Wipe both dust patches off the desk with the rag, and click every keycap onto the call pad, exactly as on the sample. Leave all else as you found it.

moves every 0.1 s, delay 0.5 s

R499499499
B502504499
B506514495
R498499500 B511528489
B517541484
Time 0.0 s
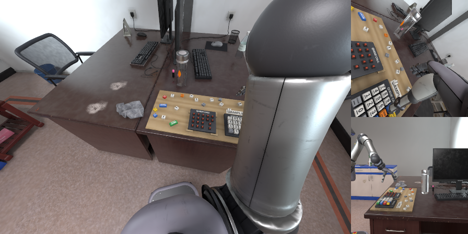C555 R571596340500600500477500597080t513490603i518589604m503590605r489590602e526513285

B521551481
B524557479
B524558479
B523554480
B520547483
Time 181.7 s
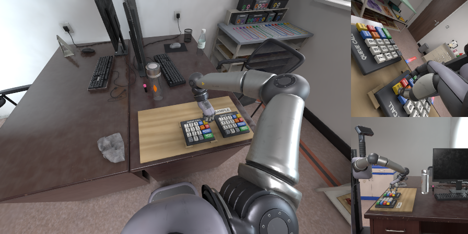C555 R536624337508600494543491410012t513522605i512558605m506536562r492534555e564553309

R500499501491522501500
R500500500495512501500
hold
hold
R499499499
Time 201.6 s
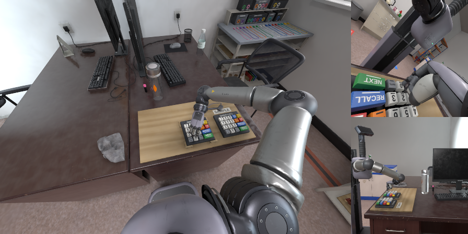C555 R521628315494594465462466414000t518537567i515538604m505536562r492534556e575562305

R517484503
R522488504i499503501
R518498503i500502501
R510510502i500501500
R503522500i500499500
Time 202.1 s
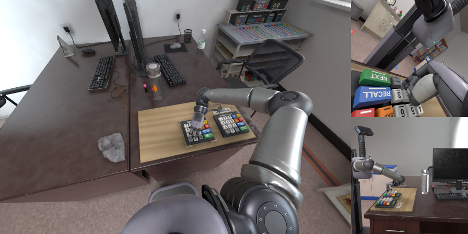C555 R521630315494593465462466414000t518537567i515539604m505536562r492534556e575563305

R500524500
R500518499i500499500
R499507499
R499493500
R509486502
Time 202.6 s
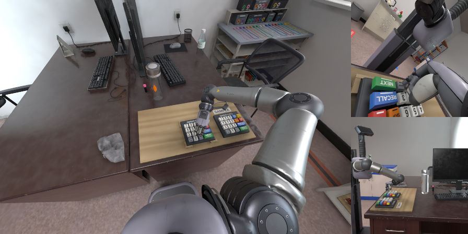C555 R527628317494594465462466414000t518537567i515541605m505536562r492534556e577563303

R527484506
R534488506
R528498505
R515510502
R505522501
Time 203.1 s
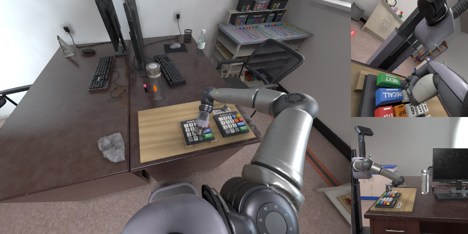C555 R528630317494593465462465414000t518537567i514540605m505536562r492534556e577563303

R501524500
R500518500
R500507499i500501500e502506499
R499493499
R498477496504500499500i500502501
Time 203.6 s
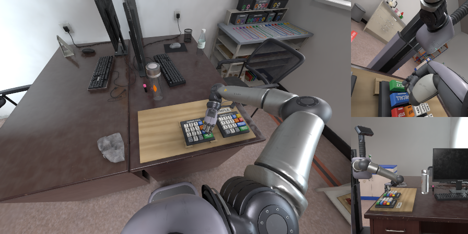C555 R537628319494593465462466414000t518537567i514540604m505536562r492534556e580563301

R495459489509501498500
R492444481516501497500
R490438474521501496500i499500500
R490440474523501496500i500499500
R491446476523501496500
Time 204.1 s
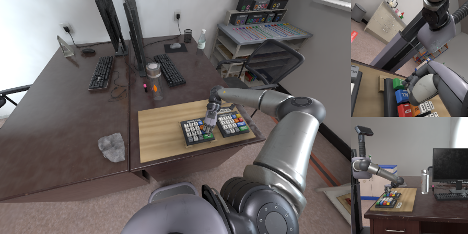C555 R537630319494593465462465414000t518537567i515539604m505536562r492534556e581564300

R493459482518501497500
R495475488
R497488494505500499500
hold
R499499500
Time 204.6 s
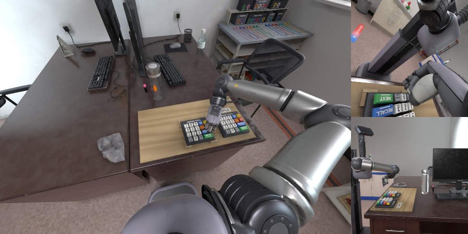C555 R534610313498599487460487409000t518537567i514540605m505536562r492534556e592559286

hold
hold
R498514520493500501500
R496529540486500502500
R495545554480500503500
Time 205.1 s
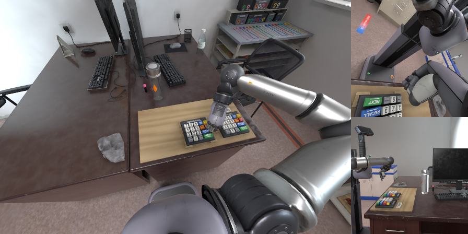C555 R533602309500600500459500409000t518537567i515540605m505536562r492534556e594559283

R494554555478499504500
R495557544479499504500
R496555531481499504500
R497544518487499503500
R498531508
R499522502
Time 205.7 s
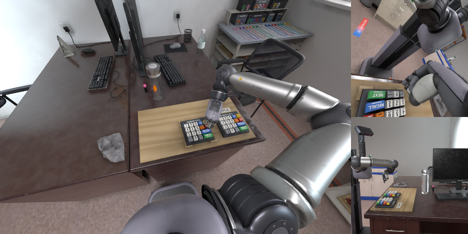C555 R532610320498599485460486410000t518537567i515540605m505536562r492534556e583556296

R500517500
R500512499
hold
hold
hold
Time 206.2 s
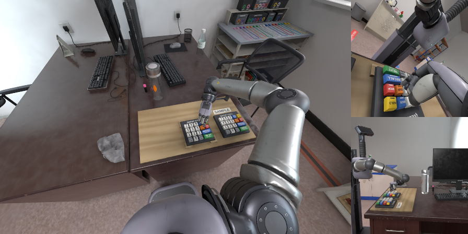C555 R531627329494594465462466414000t518537567i515540605m505536562r492534556e571564308

R499494499
R499483498501500499500
R497467492506500498500e518485485
R495453485512501497500
R493443477518501497500
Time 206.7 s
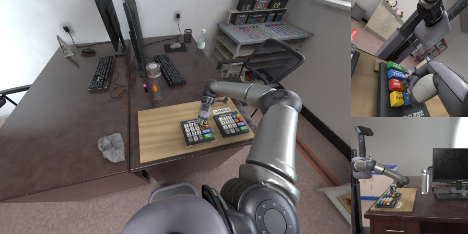C555 R531630330494594465462466414000t518537567i515540605m505536562r492534556e570565309

R492439473522501496500
R492443474523501496500
R493451477521501496500
R495467484515501498500
hold
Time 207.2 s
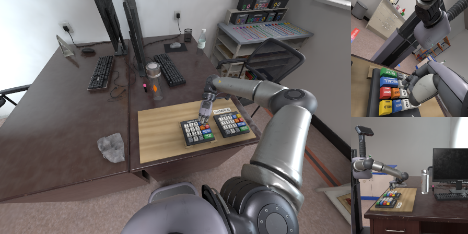C555 R531621327496596472461472412000t518537567i515540605m505536562r492534556e574561305

hold
hold
R499499500
hold
hold
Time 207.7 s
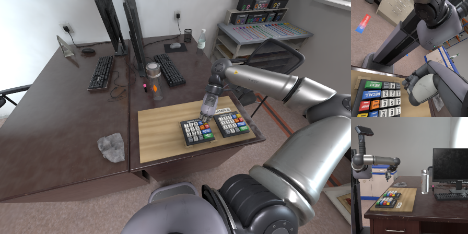C555 R528602320500600498459498409000t518537567i515540605m505536562r492534556e586553292

Rt500500507i499507502m500500504
Rt498493525i499523504m499504519r499499511
Rt496472536i501538502m498524537r498510533
Rt496457527i501537498m499546536r498534545
Rt497461511i502527495m500543521r498555532
Rt499476500i502514496m499530505r499542513
Ri503507498m500514500r500525500
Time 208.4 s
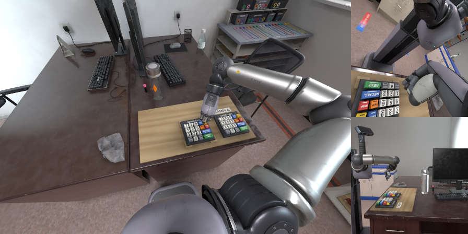C555 R528601320500600500459500409000t518537572i514545606m505536565r492534556e587553291

Rr500510498
Rm500503500
Rt500499500
hold
hold
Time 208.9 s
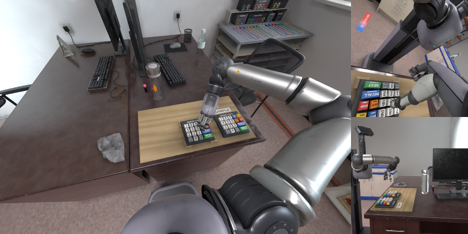C555 R528601320500600500459500409080t513492604i516585605m503585605r489583603e586553291

hold
hold
hold
hold
hold
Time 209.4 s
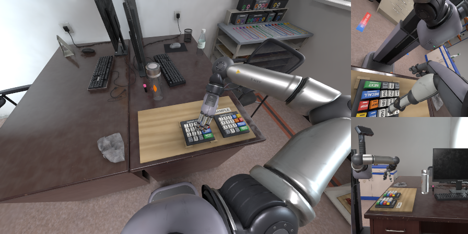C555 R528601320500600500459500409080t513489603i518587605m503589605r489590602e586553291

hold
hold
hold
hold
hold
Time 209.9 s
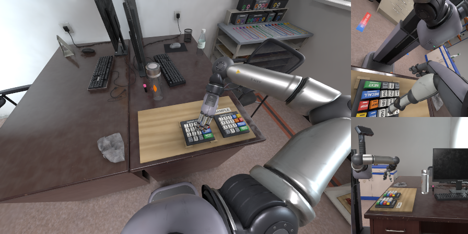C555 R528601320500600500459500409080t513489603i518587605m503589605r489590602e586553291

done
